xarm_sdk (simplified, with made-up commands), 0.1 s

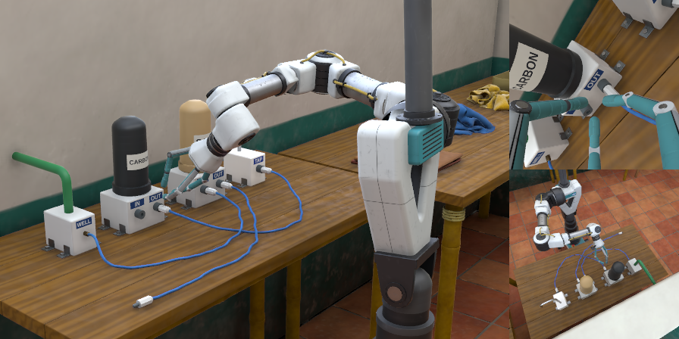R 647 -9 114, 74 0 -68, -68 0 -74, 24, tips 0 -16 198, 17 10 199, -17 10 199. Camera -509 1387 758, 51 -80 -31, -84 -54 0
arm.set_servo_cartesian([647.0, -8.8, 113.5, -132.6, -0.3, -90.0])
arm.set_gripper_position(117)
arm.move_thumb(0.0, -16.1, 197.6)
arm.move_index(16.8, 10.1, 199.1)
arm.move_middle(-16.8, 10.3, 199.0)

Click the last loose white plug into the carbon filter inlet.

arm.set_servo_cartesian([610.2, 34.3, 131.5, -133.2, -0.6, -77.7])
arm.set_gripper_position(138)
arm.move_thumb(0.0, -20.0, 199.2)
arm.move_index(17.9, 10.6, 199.5)
arm.move_middle(-17.9, 10.6, 199.3)
